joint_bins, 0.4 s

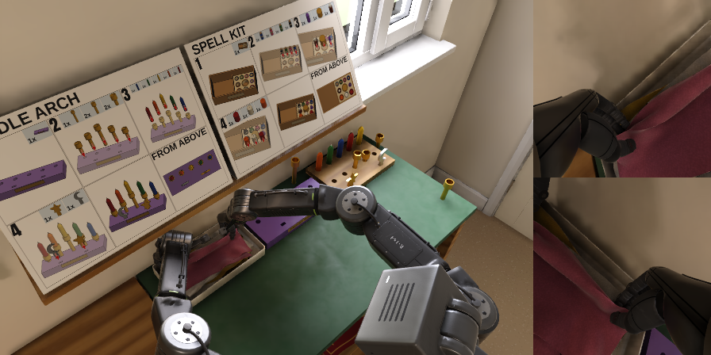R joints 93 14 -115 54 86 -51 48, 687 -103 39, -16 0 -99, 99 -1 -16, 2, tips 12 32 104, 17 46 105, 3 46 105, -11 46 102, -24 47 92. L joints 90 7 -113 44 88 -52 42, 700 75 40, -16 0 -99, -99 1 16, 14, tips 12 -26 104, 17 -52 105, 4 -53 105, -10 -53 102, -23 -53 92. Torso joints 650. Base. Camera 28 327 1091, 52 -46 -72, -66 -75 0

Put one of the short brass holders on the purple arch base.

128 125 130 122 130 126 123 50 128 123 128 128 134 128 128 135 128 128 136 128 127 135 128 127 125 130 120 130 126 122 86 128 133 128 129 122 128 128 123 128 128 122 128 128 122 128 128 128 128 128
